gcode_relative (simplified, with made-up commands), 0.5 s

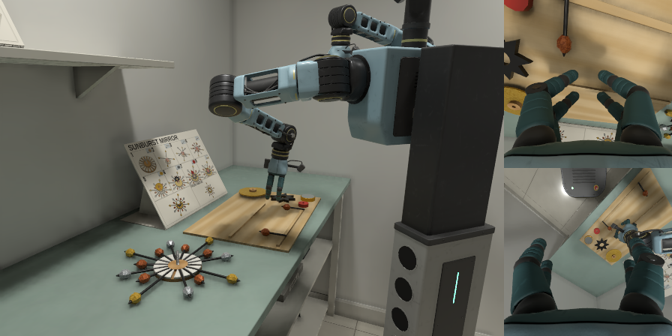R 323 39 443, 0 0 -100, 0 100 0, 112, tips 19 -66 131, 19 66 131, -19 66 131, -19 -66 131. L 390 231 76, 6 11 -99, -87 49 1, 26, tips 19 21 131, 19 -21 131, -19 -22 131, -19 22 131. Base. Camera -693 732 464, 91 -35 -24, -36 -93 1

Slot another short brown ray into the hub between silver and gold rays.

T1 G91 G1 X0.0 Y-0.3 Z0.0
T2 G91 G1 X10.9 Y-23.8 Z-3.9 A0.9 B-0.6 C-6.5 S26.8
